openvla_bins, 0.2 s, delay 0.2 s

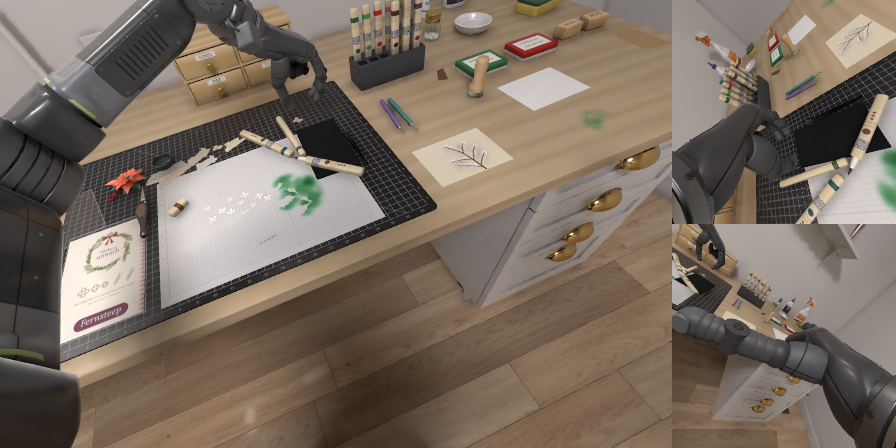R 346 -5 264, 7 20 98, -15 -97 20, 96, tips 122 1 31, 22 110 122, 4 153 102, -18 146 97, -39 125 83. L -61 -231 572, 10 53 84, -84 50 -22, 33, tips 15 -23 124, 23 -71 125, 6 -71 125, -10 -40 66, -21 -39 60. Camera 387, -14 -60 -79

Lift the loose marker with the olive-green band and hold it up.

128 128 128 128 128 128 255 128 128 128 128 128 128 128 128 128 128 128 128 128 128 128 115 126 133 129 131 134 89 128 130 128 128 127 129 128 127 128 128 128 128 128 128 128
